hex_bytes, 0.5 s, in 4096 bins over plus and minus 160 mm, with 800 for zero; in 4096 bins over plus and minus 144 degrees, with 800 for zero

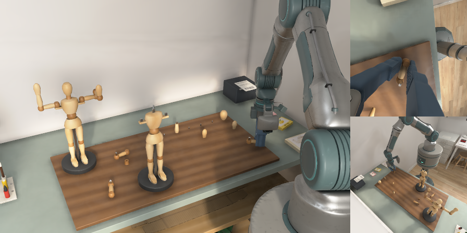R 312 799 1150, -2 99 -15, -10 -15 -98, 18. Camera 844, 0 51 86, 100 0 0

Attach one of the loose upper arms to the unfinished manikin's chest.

801823761800800800D83
